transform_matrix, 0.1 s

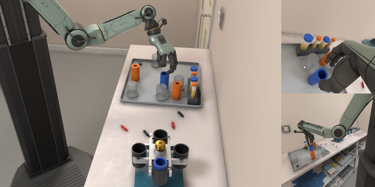R 315 558 126, 0 0 -100, 100 6 0, 55, tips 19 19 149, 31 93 150, 8 93 150, -13 49 80. Base. Camera 1317 -233 883, -68 44 -58, 54 84 0
matrix: -0.058 0.998 0.002 0.315 0.998 0.058 -0.001 0.558 -0.001 0.002 -1.000 0.126; gripper: 0.055; thumb: 0.019 0.019 0.149; index: 0.031 0.093 0.150; middle: 0.008 0.093 0.150; ring: -0.013 0.049 0.080
base: 0.000 0.000 0.000

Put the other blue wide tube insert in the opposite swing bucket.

matrix: -0.059 0.998 0.001 0.315 0.998 0.059 0.000 0.558 0.000 0.001 -1.000 0.117
